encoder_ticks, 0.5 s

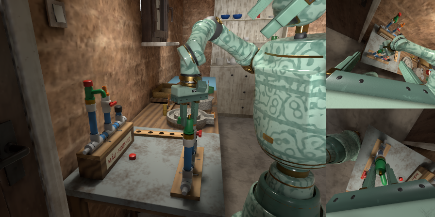R joints 131 -9 -127 70 159 -80 157, 516 51 999, 0 0 -100, 97 24 0, 27. L joints 115 61 -48 110 -109 117 9, 435 237 1285, 48 -48 -73, -32 -87 36, 110. Torso joints 277. Base. Camera 728 627 1242, -20 -93 -31, -98 22 -1
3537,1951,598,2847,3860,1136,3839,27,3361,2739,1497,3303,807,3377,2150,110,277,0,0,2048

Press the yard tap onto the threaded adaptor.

3541,1947,589,2846,3868,1140,3874,45,3362,2738,1498,3303,807,3378,2150,110,276,0,0,2048
